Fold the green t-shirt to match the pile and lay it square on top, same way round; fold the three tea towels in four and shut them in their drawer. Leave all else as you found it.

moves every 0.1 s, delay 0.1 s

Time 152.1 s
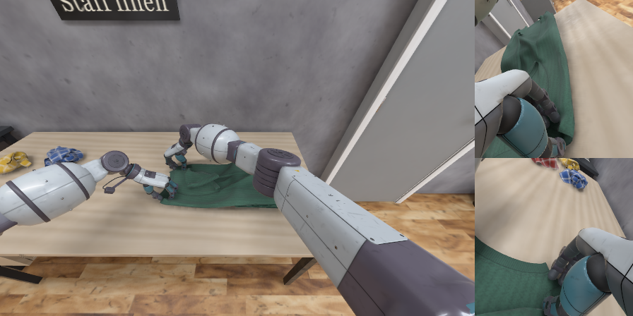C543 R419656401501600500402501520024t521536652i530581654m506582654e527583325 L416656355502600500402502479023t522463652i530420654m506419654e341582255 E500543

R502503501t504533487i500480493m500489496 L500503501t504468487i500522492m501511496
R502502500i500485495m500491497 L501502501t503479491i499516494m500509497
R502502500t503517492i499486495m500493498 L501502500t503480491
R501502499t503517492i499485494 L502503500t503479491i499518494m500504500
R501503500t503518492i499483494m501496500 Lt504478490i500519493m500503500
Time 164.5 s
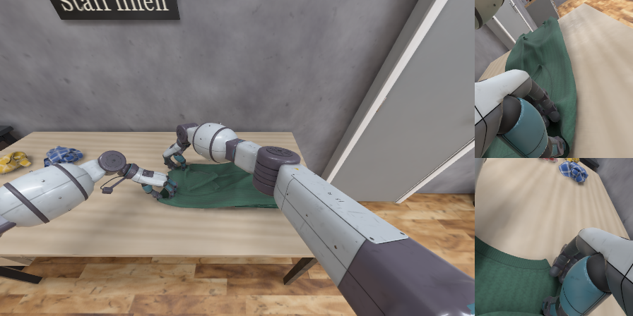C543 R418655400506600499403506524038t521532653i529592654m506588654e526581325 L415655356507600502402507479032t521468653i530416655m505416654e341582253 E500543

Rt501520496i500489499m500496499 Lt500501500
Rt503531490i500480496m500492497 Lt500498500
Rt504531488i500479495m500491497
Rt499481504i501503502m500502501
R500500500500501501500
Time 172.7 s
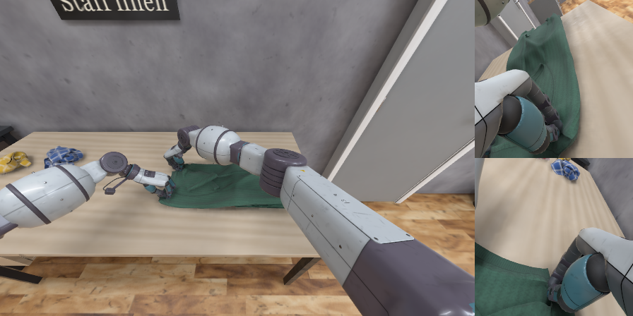C543 R419656399503600499405503531000t521552652i526568654m506564652e531583326 L417656356507600502403507476000t519444650i530435654m506438652e341583253 E500543

R502490500i502476489 L502490500i499523489
R501490500 L503489500
R501492500 L502491500
R501496500
hold
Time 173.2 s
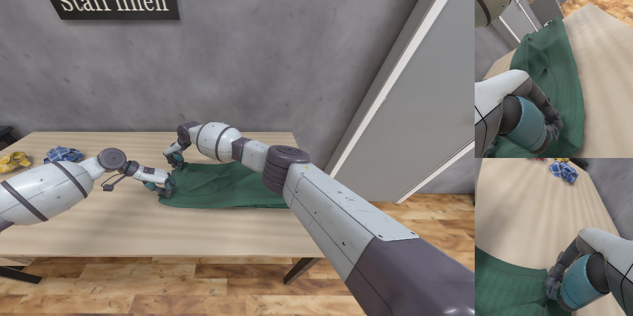C543 R420651399503600500405503531000t522554651i530565653m506565652e533581327 L417651357507600502403507476000t519444650i531436654m506438652e340582253 E500543

R500501500m501491496
R500500500 L500500500t506476488i498519491m501506497
Lt505480490i499516492m500504498
L499499500500499500500t503494496i499504497m499494501
L497499500500497500500t500517502i498485502m498480503
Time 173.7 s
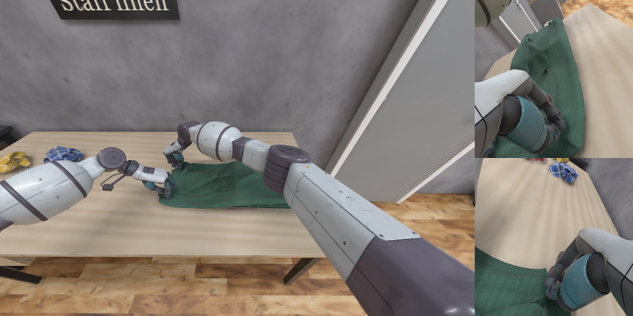C543 R420651399503600499405503531000t522554651i530565653m507565653e533581327 L417651357507600502403507475000t520443649i534437653m505437652e340582253 E500543

L495499499500496501500t499530503i499479502m499476503
L495500499500496501500t500529503i501479502m501481502
L495500499499495501500t500516501i499486500
L494500499499495500500i498493500
L493500499500495500500
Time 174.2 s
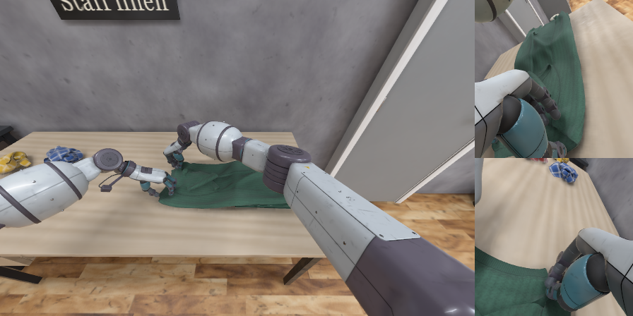C543 R420651399503600499405503531000t522554651i530565653m507565653e533581327 L414651356505600501406505467041t520473652i531411655m505411655e339579251 E500543

L493501499500496500500t501500501i499500500
L493501499500496500500
L493502499500496500500
L495502499500497501500t501499500m500500499
L497503499500497500500
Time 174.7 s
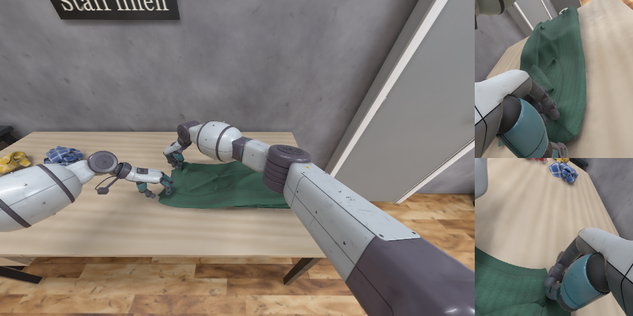C543 R420651399503600499405503531000t522554651i530565653m507565653e533581327 L411651356505600502408505461042t521473653i530411655m505411655e337577248 E500543

L499504500
L500505500
L500504500
L500503500
hold
